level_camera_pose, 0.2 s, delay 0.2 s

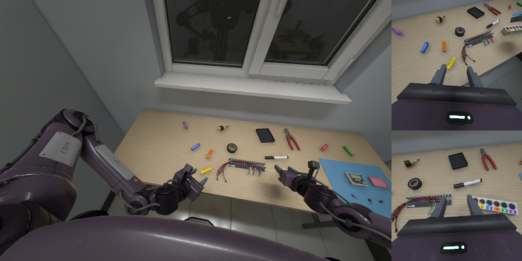R 412 587 252, 11 65 76, 99 1 -15, 50. L 17 566 211, 50 64 58, 76 0 -66, 50. Camera 711, 0 77 64, 100 0 0
R603647313511565576599501485050 L504642303550564558576500434050

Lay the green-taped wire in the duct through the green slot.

R604646313511565576599500485050
